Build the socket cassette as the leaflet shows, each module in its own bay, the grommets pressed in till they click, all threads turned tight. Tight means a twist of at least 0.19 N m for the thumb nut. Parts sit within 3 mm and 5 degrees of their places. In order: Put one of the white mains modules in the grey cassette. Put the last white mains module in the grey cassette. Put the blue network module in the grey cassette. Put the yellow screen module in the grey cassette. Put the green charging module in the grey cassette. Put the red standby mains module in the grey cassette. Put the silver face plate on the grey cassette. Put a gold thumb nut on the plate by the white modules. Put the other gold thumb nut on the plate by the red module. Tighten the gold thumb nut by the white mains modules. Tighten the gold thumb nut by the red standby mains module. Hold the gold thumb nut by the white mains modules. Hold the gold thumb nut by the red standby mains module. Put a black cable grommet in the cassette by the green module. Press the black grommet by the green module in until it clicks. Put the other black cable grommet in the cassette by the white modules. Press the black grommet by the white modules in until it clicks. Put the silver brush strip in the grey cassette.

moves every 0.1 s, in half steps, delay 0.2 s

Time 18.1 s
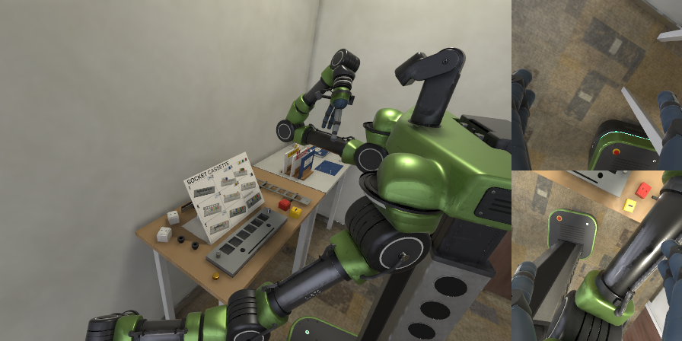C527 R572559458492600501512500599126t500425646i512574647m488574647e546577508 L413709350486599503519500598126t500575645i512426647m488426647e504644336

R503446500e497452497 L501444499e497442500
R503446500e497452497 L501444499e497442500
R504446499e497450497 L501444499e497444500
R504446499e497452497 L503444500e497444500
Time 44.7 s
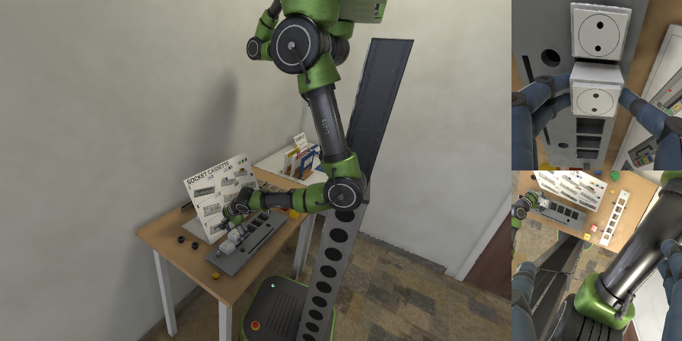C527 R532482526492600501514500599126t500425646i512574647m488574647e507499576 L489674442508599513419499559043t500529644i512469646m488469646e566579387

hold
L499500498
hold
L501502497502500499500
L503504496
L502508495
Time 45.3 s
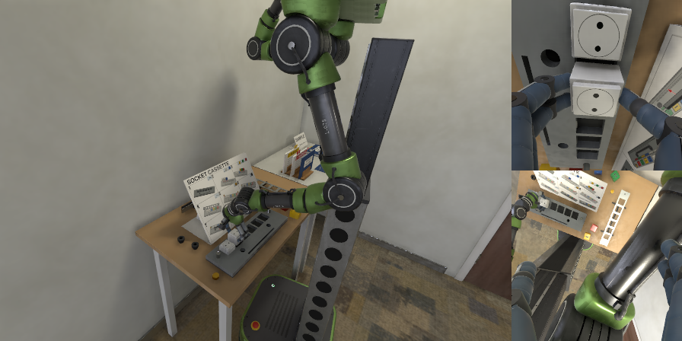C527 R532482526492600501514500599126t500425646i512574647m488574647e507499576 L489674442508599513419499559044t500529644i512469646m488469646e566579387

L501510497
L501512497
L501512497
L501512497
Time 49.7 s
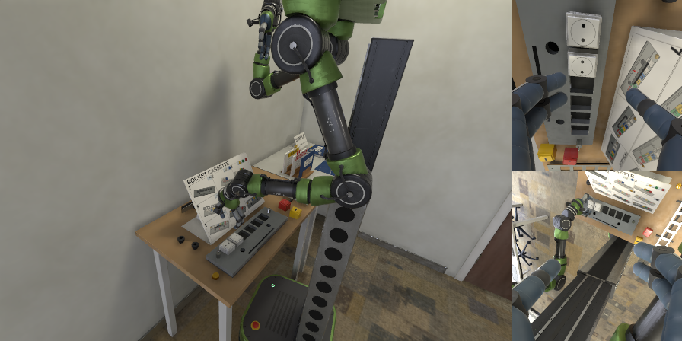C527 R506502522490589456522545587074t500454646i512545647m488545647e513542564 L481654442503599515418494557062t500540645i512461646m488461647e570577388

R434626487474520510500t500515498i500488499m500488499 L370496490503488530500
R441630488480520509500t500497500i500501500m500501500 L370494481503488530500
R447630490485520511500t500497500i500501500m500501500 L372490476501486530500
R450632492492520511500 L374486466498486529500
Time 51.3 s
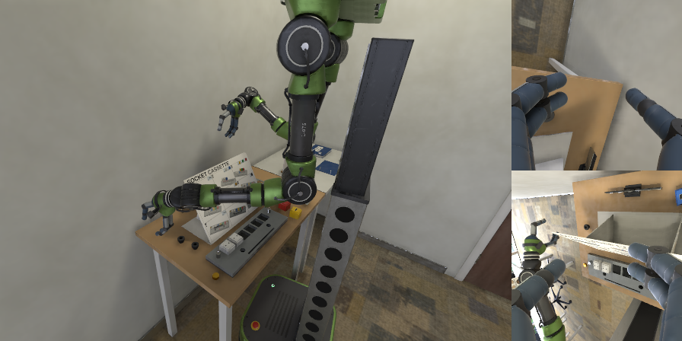C527 R468592525464582456544557570065t500458645i512541646m488541646e562589517 L413649424451587507421452537062t500540645i512461646m488461647e539589408

R478634528526500486500
R480634527526496484500
R484634527526494481500
R489634527527490478500
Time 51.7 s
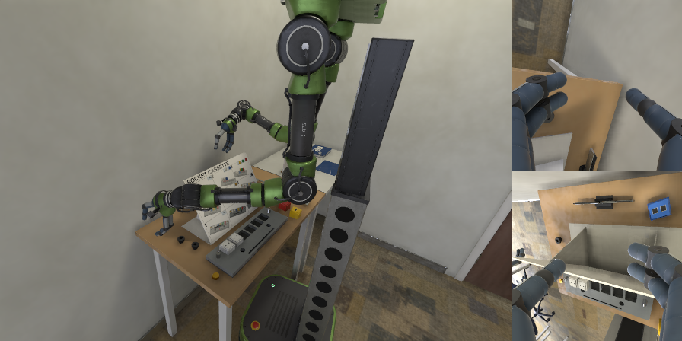C527 R464615530471590468548543576065t500458645i512541646m488541646e561589517 L413649424450586507421452538062t500540645i512461646m488461647e539589408

R494634529531488477500
R498634529533484476500
R504634531536480472500
R508630532536478472500
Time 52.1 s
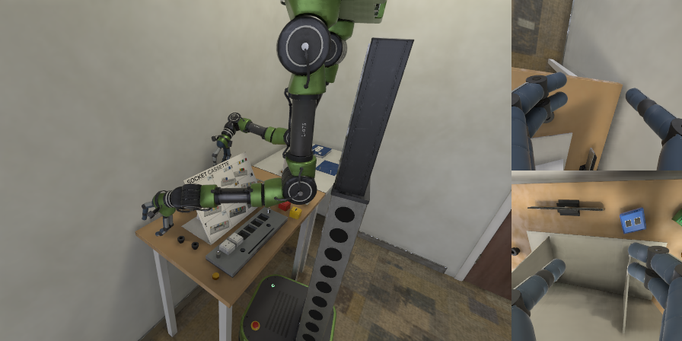C527 R462639535485597481548524585065t500458645i512541646m488541646e556588519 L413649424450586507421452538062t500540645i512461646m488461647e539589408

R510624531535476471500
R511606524528478476500
R509580515519484484500
R509548509512490492500
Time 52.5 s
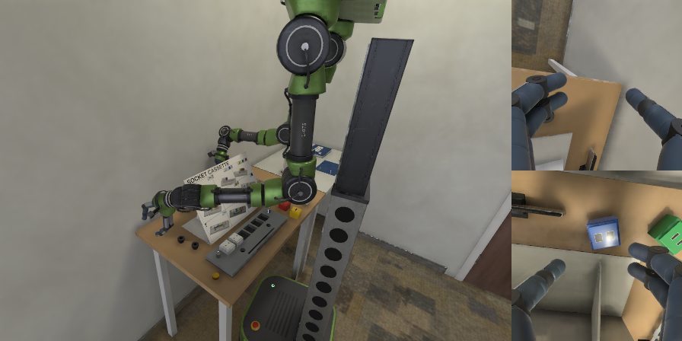C527 R463662541503600501538498593065t500458645i512541646m488541646e546585522 L413649424450586507421452538062t500540645i512461646m488461647e539589408

R504522505
hold
hold
hold
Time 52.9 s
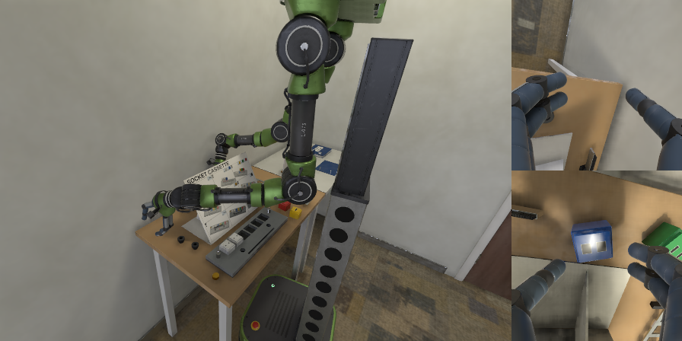C527 R464670543508599508532490594065t500458645i512541646m488541646e540582523 L413649424450586507421452538062t500540645i512461646m488461647e539589408

hold
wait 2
R504498498
hold
hold
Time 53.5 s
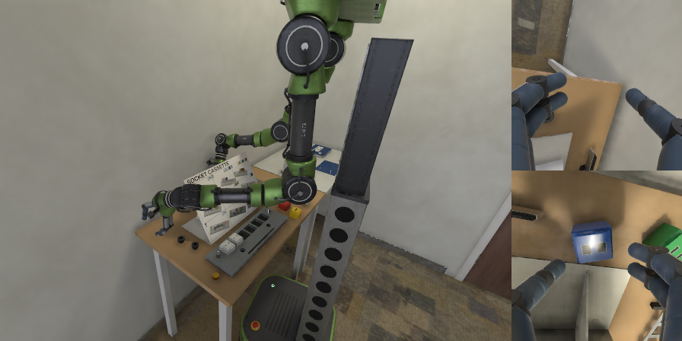C527 R464670543508599508532490594065t500458645i512541646m488541646e540582523 L413649424450586507421452538062t500540645i512461646m488461647e539589408

R502498499
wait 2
R498508501
R496518502
R495534503500498500500
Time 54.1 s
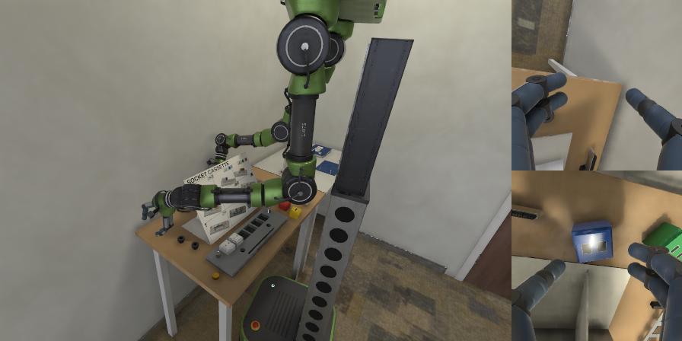C527 R464671543508599508532490594065t500458645i512541646m488541646e540582523 L413649424450586507421452538062t500540645i512461646m488461647e539589408

R494546501
R496544502
R500534500
R502518499
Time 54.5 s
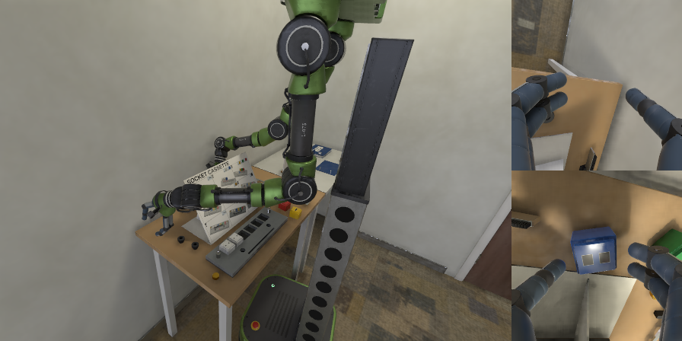C527 R463677543508599508531490595065t500458645i512541646m488541646e536581525 L413649424450586507421452538062t500540645i512461646m488461647e539589408

R504508498
hold
Rt500504500i500496500m500496500
Rt500512500i500488500m500488500
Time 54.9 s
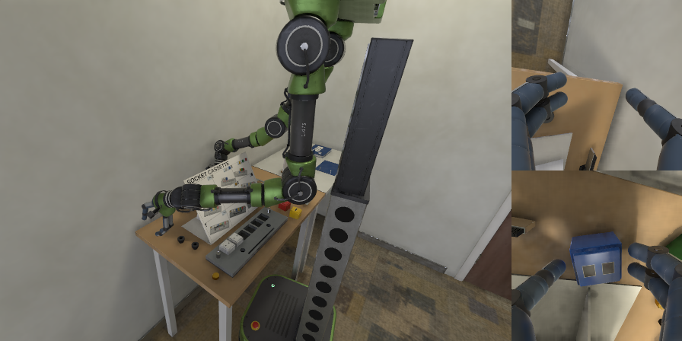C527 R463680543508599508531490595065t500458645i512541646m488541646e532579526 L413649424450586507421452538062t500540645i512461646m488461647e539589408

Rt500512500i500488500m500488500
Rt500501500i500499500m500499500
Rt500508499i500494499m500494499
Rt500520494i500485496m500485496
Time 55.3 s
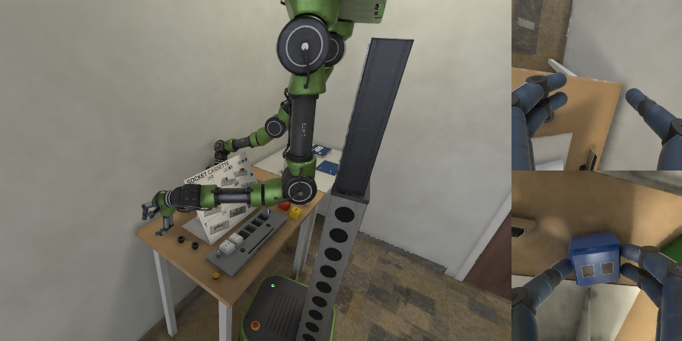C527 R463680543508599508531490595047t500467645i512532647m488532647e532579526 L413649424450586507421452538062t500540645i512461646m488461647e539589408

Rt500532488i500475493m500475493
Rt500530488i500475493m500475493
R502496499t500530488i500474492m500474492
R502484499t500529489
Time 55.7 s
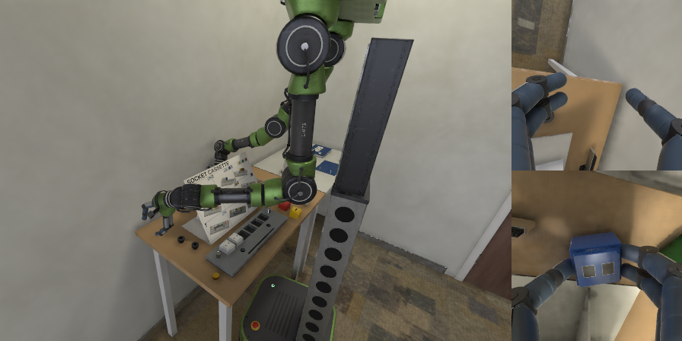C527 R463680543508599508531490595044t500470644i512531646m488531646e532579526 L413649424450586507421452538062t500540645i512461646m488461647e539589408

R501464497498498501500
R499434494499496503500
R497408488501494506500
R491386480502492510500
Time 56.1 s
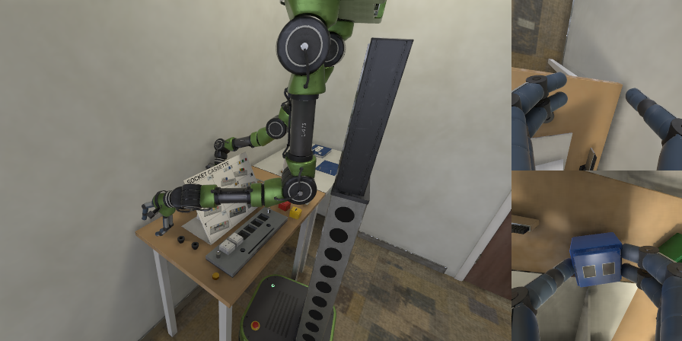C527 R463677543508599508531490595043t500470644i512531646m488531646e534580526 L413649424450586507421452538062t500540645i512461646m488461647e539589408

R487374473502490514500
R484368470503488516500
R481368469504488518500
R482370466504488518500
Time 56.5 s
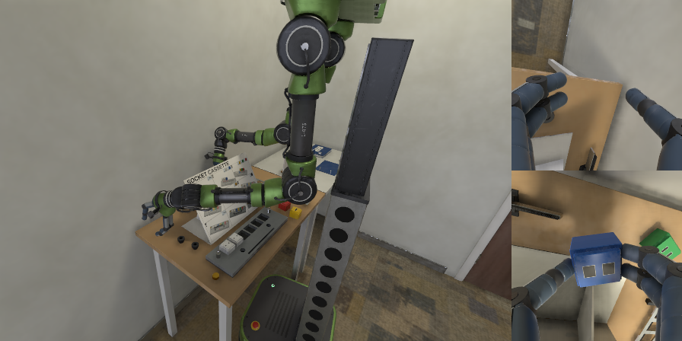C527 R461658540501600509527491596043t500470644i512531646m488531646e543584521 L413649424450586507421452538062t500540645i512461646m488461647e539589408

R483370464504488518500
R488370459505486520500
R494372454505486520500
R503378446506484522500
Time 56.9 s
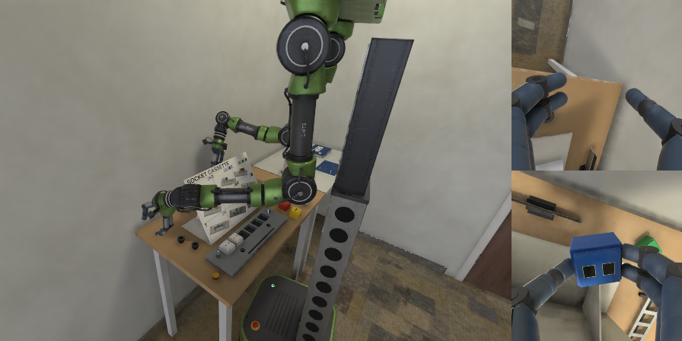C527 R457636534489599512520491597043t500470644i512531646m488531646e548586518 L413649424450586507421452538062t500540645i512461646m488461647e539589408

R512384435506482522500
R525398422506480522500
R536412412507476521500
R548436400509474515500
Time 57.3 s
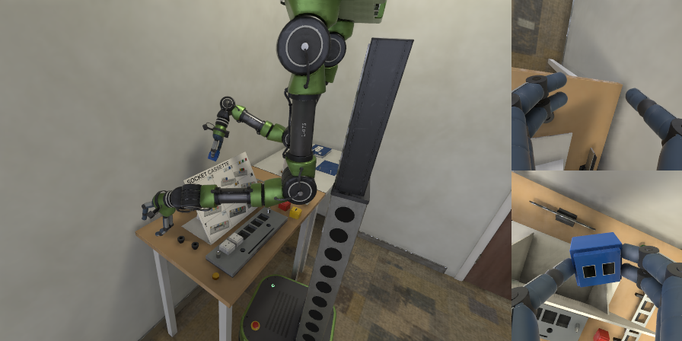C527 R457615525475596513512489599043t500470644i512531646m488531646e552587515 L413649424450586507421452538062t500540645i512461646m488461647e539589408

R557460394510470511500
R564492391509468505500
R567520394510464498500
R565546399509464491500
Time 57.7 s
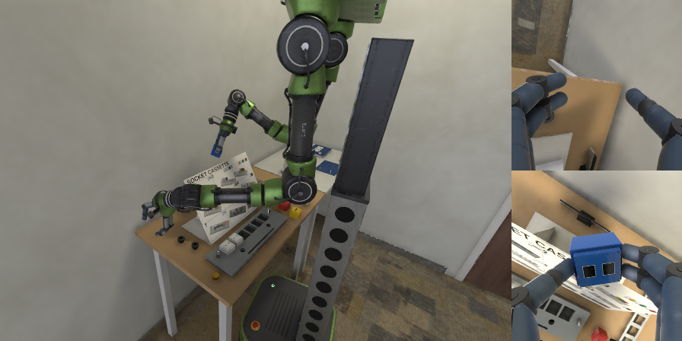C527 R464604508464592514498484599043t500470644i512531646m488531646e559589511 L413649424450586507421452538062t500540645i512461646m488461647e539589408

R564564404509462487500
R561578412508464485500
R558586416508464483500
R554592422507464481500
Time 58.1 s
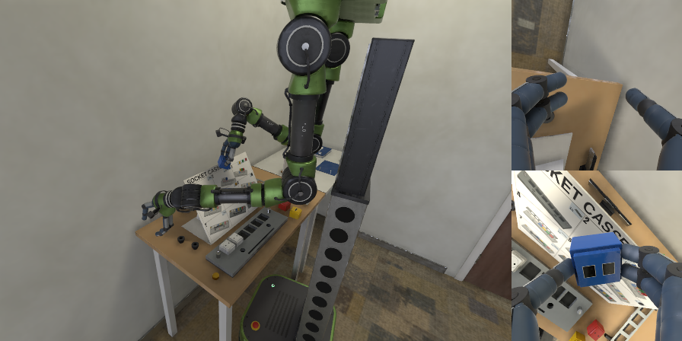C527 R475612490466593512476479595043t500470644i512531646m488531646e568590509 L413649424450586507421452538062t500540645i512461646m488461647e539589408

R550596424506464480500
R548600427506466480500
R546604428506466480500
R542606430506466480500
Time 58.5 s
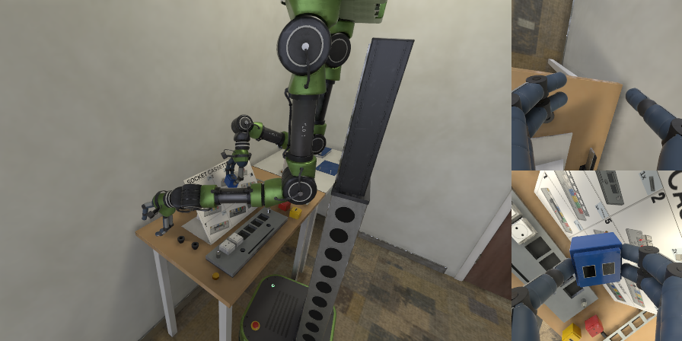C527 R484628476474596511454478586043t500470644i512531646m488531646e572590509 L413649424450586507421452538062t500540645i512461646m488461647e539589408

R541608432506466480500
R539610433504466480500
R538608436505466482500
R537604441505470482500
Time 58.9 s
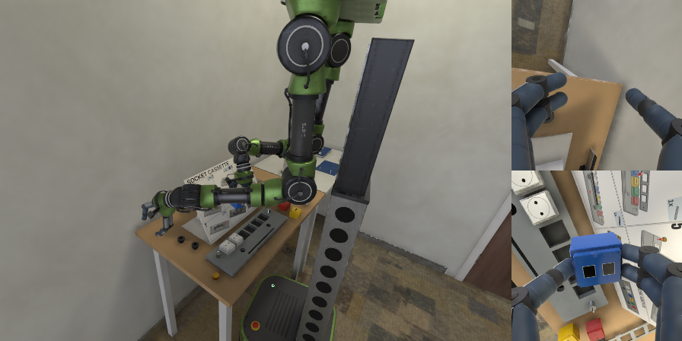C527 R491647464484598511436481574043t500470644i512531646m488531646e568590507 L413649424450586507421452538062t500540645i512461646m488461647e539589408

R534596449505474487500
R524582462502482490500
R516568477502488495500
R508546489
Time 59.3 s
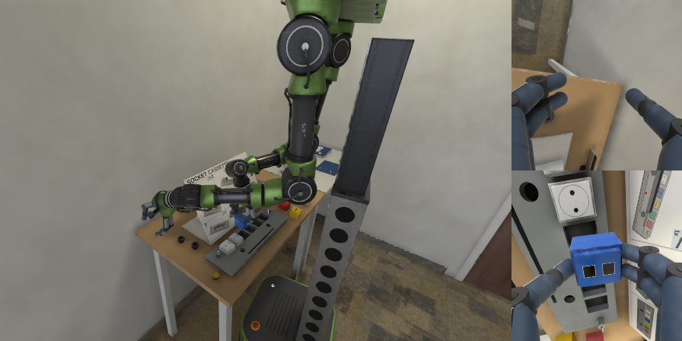C527 R497667454492599512421486560043t500470644i512531646m488531646e560588501 L413649424450586507421452538062t500540645i512461646m488461647e539589408

R505530497
hold
hold
hold
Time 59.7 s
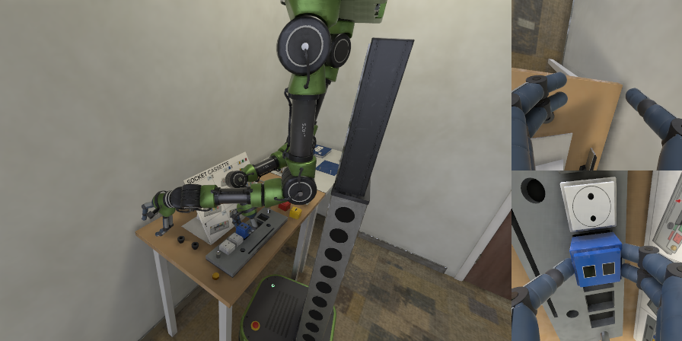C527 R498674452493599513420487558043t500470644i512531646m488531646e557588499 L413649424450586507421452538062t500540645i512461646m488461647e539589408

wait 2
R500500500497500499500
R499502503496500497500
R499502503496498497500
hold
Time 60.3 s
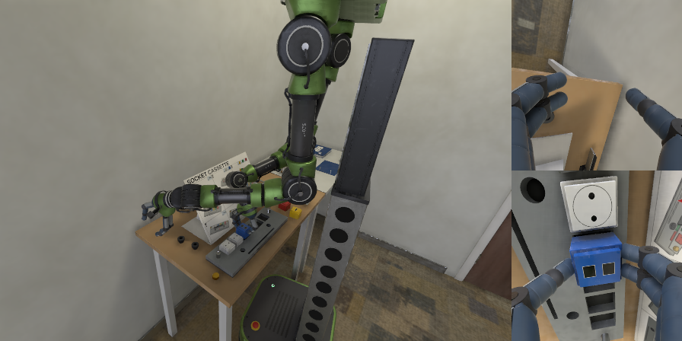C527 R498674452493599512420488558043t500470644i512531646m488531646e557588499 L413649424450586507421452538062t500540645i512461646m488461647e539589408

R500502500
R502504499
R502508499
R503510501
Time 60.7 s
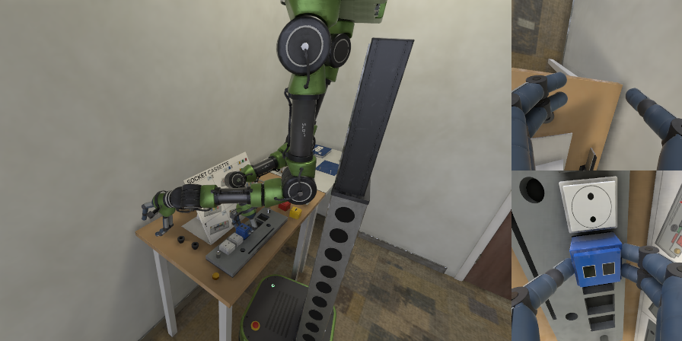C527 R498674452494599510419489558043t500470644i512531646m488531646e556588499 L413649424450586507421452538062t500540645i512461646m488461647e539589408

R503510501
R501512502
R500514500
R500514500
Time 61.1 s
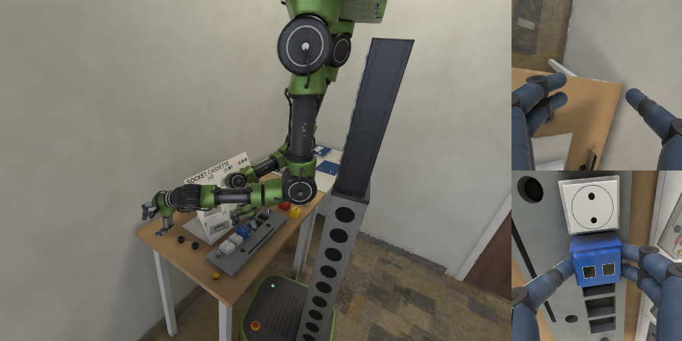C527 R498676453494599511419489558043t500470644i512531646m488531646e556588499 L413649424450586507421451538062t500540645i512461646m488461647e539589408

R502510499
R503510501
R503508501
hold
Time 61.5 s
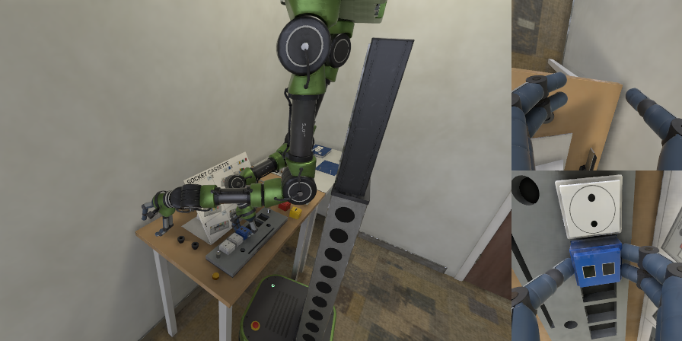C527 R498678452494599511419489558043t500470644i512531646m488531646e555587498 L413649424450586507421452538062t500540645i512461646m488461647e539589408

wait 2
Rt500515496i500486497m500486497
Rt500501500i500499500m500499500
Rt500499500i500501500m500501500
Rt500498500i500503500m500503500
Rt500497500i500504500m500504500
Rt500493500i500506500m500506500
